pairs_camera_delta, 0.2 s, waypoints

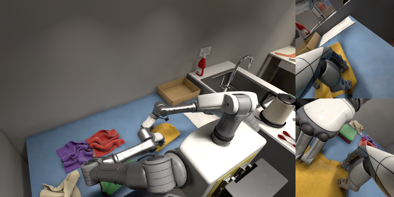R -3 267 1292, -8 77 63, -77 36 -53, 29, tips 15 28 134, 25 74 135, 7 74 135, -11 74 131. L 72 334 1221, -3 74 67, -77 41 -49, 31, tips 15 -27 135, 25 -74 136, 7 -74 136, -11 -74 131. Base. Camera 1081, 5 -75 -66

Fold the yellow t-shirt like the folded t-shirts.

R: position x=-1 y=+4 z=+4 grip=+1 thumb thumb_x=+0 thumb_y=+0 thumb_z=+0 index index_x=+0 index_y=+1 index_z=+0 middle middle_x=+0 middle_y=+0 middle_z=+0 ring ring_x=+0 ring_y=+0 ring_z=+0 | L: position x=+0 y=+4 z=+4 rotation rx=+0.1 ry=+0.0 rz=+0.0 grip=+1 thumb thumb_x=+0 thumb_y=+0 thumb_z=+0 index index_x=+0 index_y=-1 index_z=+0 middle middle_x=+0 middle_y=+0 middle_z=+0 ring ring_x=+0 ring_y=+0 ring_z=+0 | base forward=+0 left=+0 turn_left=+0.0
